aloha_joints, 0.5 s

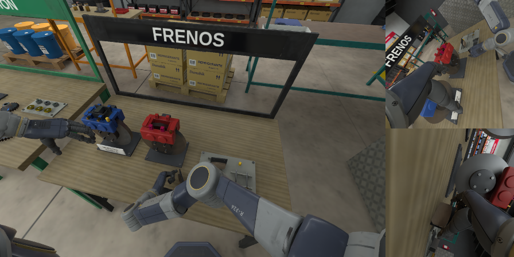R joints -45 56 -112 37 31 -97 66, 409 67 41, 30 -83 -48, 94 34 -1, 63, tips 15 -7 125, 15 100 125, 6 44 74, -10 41 63, -22 39 57. L joints -102 -62 123 73 99 -100 -78, 437 413 276, 11 -13 -99, -35 92 -16, 96, tips 15 12 123, 21 -106 124, 4 -106 125, -13 -107 122, -28 -104 102. Torso joints 645. Base. Head 0 49. Camera 111 3 743, 66 0 -75, 0 -100 0
[-1.780, -1.088, 2.143, 1.279, 1.725, -1.741, -1.354, 1.00, 0.015, 0.012, 0.123, 0.021, -0.106, 0.124, 0.004, -0.106, 0.125, -0.013, -0.107, 0.122, -0.028, -0.104, 0.102, -0.793, 0.979, -1.957, 0.654, 0.540, -1.699, 1.159, 0.66, 0.015, -0.007, 0.125, 0.015, 0.100, 0.125, 0.006, 0.044, 0.074, -0.010, 0.041, 0.063, -0.022, 0.039, 0.057, 0.645, 0.000, 0.000, 0.000, 0.001, 0.850]

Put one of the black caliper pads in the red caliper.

[-1.780, -1.088, 2.143, 1.279, 1.725, -1.741, -1.354, 1.00, 0.015, 0.012, 0.123, 0.021, -0.106, 0.124, 0.004, -0.106, 0.125, -0.013, -0.107, 0.122, -0.028, -0.104, 0.102, -0.806, 1.063, -1.952, 0.728, 0.590, -1.778, 1.134, 0.66, 0.015, -0.007, 0.124, 0.015, 0.101, 0.125, 0.006, 0.044, 0.074, -0.010, 0.041, 0.065, -0.021, 0.039, 0.060, 0.644, 0.000, 0.000, 0.000, 0.001, 0.850]
